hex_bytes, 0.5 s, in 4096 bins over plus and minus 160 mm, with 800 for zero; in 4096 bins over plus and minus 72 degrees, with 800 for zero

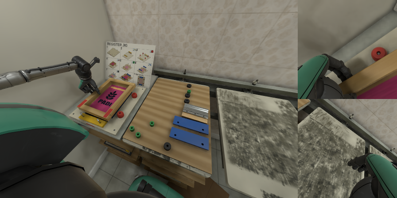R 509 329 87, 2 100 0, 50 -1 87, 96, tips 15 -12 123, 21 106 124, 4 106 125, -13 107 122, -28 104 102. L -366 418 494, 27 96 -6, 89 -28 -36, 24, tips 14 -27 124, 23 -65 125, 7 -66 125, -10 -43 56, -22 -42 51. Base. Head 30 38. Camera 1285, -3 71 71, 100 5 0

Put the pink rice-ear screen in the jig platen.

8008008008008008000008008008008008008008008008008008008008008008007F57D7894800800800E75800800800800800800800800800800800800800800800800800800800800
